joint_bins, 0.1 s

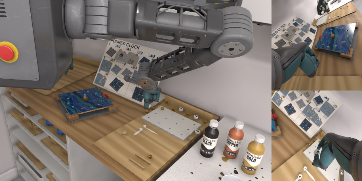R joints 75 97 -123 134 7 -52 98, 329 -411 994, 0 0 -100, 92 -39 0, 8, tips 16 30 106, 18 62 108, 7 45 63, -10 43 56. L joints 69 14 -87 43 115 -62 -79, 621 45 1004, 0 0 -100, 9 100 0, 0, tips 21 -44 80, 17 -48 124, 7 -44 74, -10 -40 66. Torso joints 622. Base. Camera -573 -341 1522, 89 -1 -45, 2 -100 6

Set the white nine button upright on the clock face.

128 120 129 128 130 120 132 0 128 128 128 128 128 128 128 128 128 128 128 128 128 128 128 128 128 128 128 0 128 128 128 128 128 128 128 128 128 128 128 128 128 128 128 128
